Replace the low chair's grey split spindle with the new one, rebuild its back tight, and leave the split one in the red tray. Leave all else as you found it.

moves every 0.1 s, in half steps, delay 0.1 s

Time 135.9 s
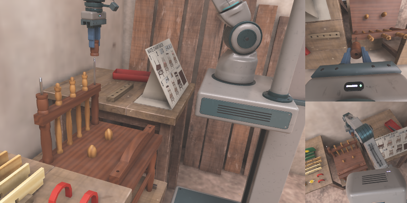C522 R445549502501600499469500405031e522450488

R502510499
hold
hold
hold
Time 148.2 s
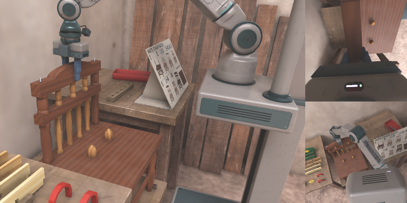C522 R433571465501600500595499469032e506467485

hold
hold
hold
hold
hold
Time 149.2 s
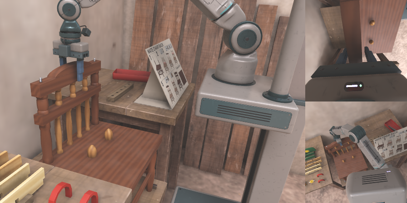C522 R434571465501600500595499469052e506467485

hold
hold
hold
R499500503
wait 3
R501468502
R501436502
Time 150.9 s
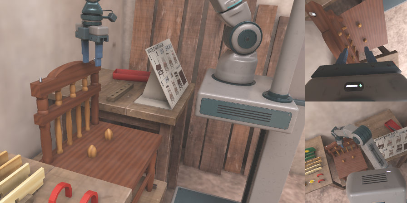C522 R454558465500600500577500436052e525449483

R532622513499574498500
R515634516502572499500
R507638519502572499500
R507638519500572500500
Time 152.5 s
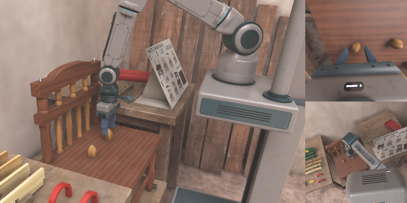C522 R465627472501600500468500405052e497484473

R500528500
hold
R500500500
R500500500500500500460
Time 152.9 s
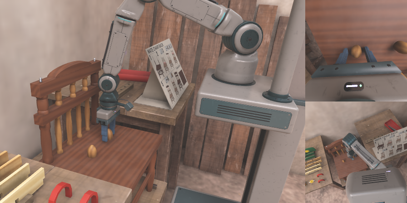C522 R465632473501600500468500405052e494490473

R500500500500500500460
R500500500500500500460
hold
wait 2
R502470499
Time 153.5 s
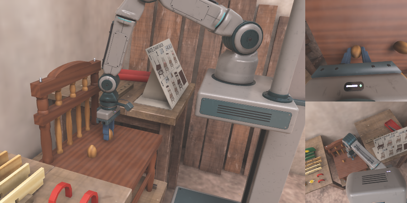C522 R465632473501600500468500405030e494490473

R502438499
R504408500
R504388500500496500500
R505374504500476500500
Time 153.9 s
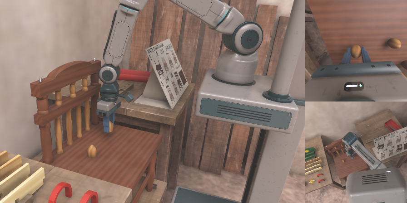C522 R466620472501600500468500405030e499480473

R508372512499454498500
R507380519499428498500
R507390522502408499500
R507396522502400499500
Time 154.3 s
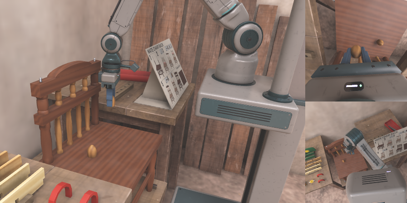C522 R467593474500600499501499400030e513459478

R507398522499400498500
R505400526499400498500e561454544
R501406528500400500500e559462536
R491418527500398500500e544474538
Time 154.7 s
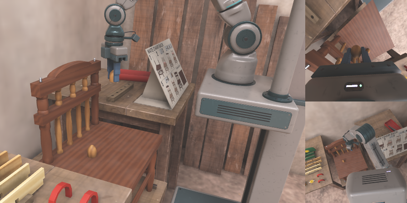C522 R468571479501600499569499428030e527447489

R481432534502398499500
R468448539500400500500
R459460540500400500500
R451472546500398500500
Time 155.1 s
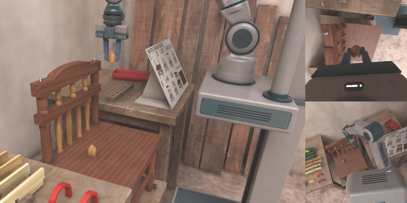C522 R464556486501600500600499495030e533444497

R443482549500398500500
R442488550500400500500
R444490546500406500500
R456502535500428500500
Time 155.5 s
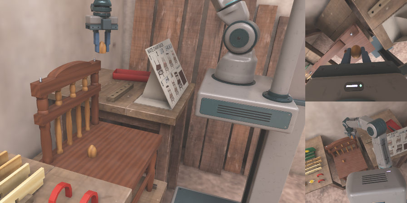C522 R453551496501600500575499566030e528449508

R470518524498452501500
R486528511499476503500
R496532505501492502500
R500530500
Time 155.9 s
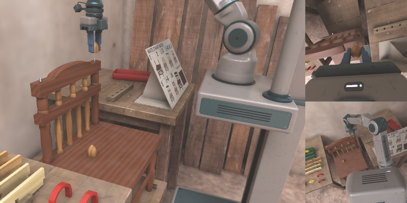C522 R446554502501600499545500590030e523456515

R500526500
R500522500
R500518500
R500514500
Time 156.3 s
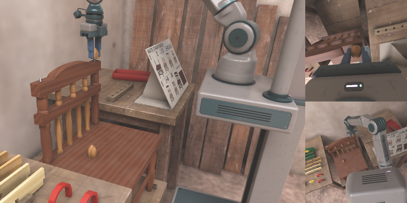C522 R446559502501600499544500590030e521458515

hold
hold
R501502502500548500505
R501502502500598500500
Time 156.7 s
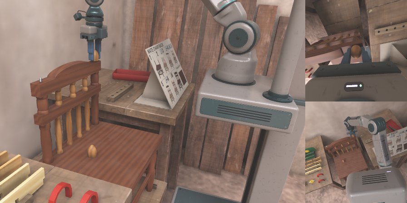C522 R446561502501600499544500590030e521458515

R501502502500620500500
R501502502500622500500
R501502502500620500500
R501502502500620500500
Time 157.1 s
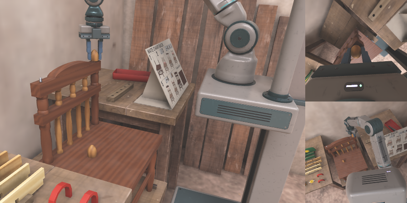C522 R446561502501600499591500541030e520456508

R501502502500622500500
R501502502500622500500
R501502502500620500500
R501502502500620500500
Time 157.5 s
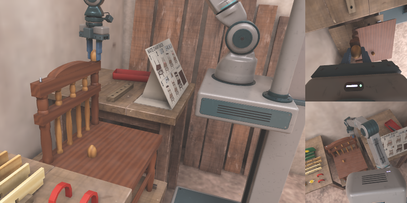C522 R445561502500600499584499445030e519454500

R501502502500622500500
R501502502500622500500
R501502502499620498500
R501502502500620500500
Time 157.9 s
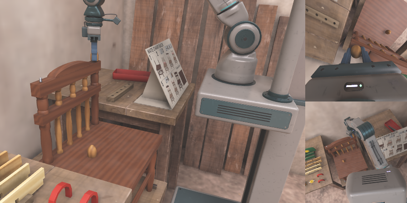C522 R445561502500600500509500400030e518454493

R501502502500622500500
R503502501500622500500
R503502501500620500500
R503502501500618500500
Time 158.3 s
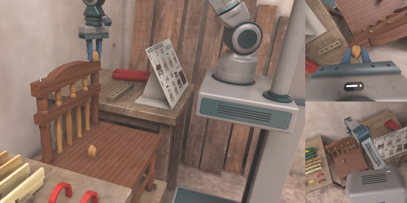C522 R445561502501600500427500431030e517455485

R503502501500620500500
R503502501500620500500
R502502499500620500500
R500502500500620500500e491516456
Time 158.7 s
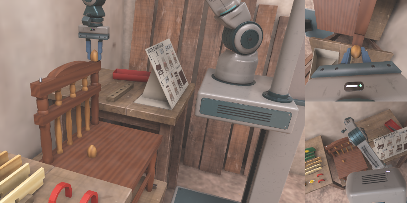C522 R445561502501600499400501502030e516456478

R500502500500620500500
R500502500500620500500
R500502500500618500500
R500502500500602500508
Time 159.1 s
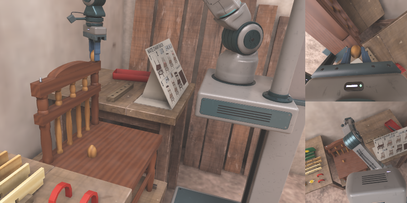C522 R445561502501600499449501586030e514459469

R500500500500520500500
R500500500500432500514
R500500500500388500500
R501498502500380500500
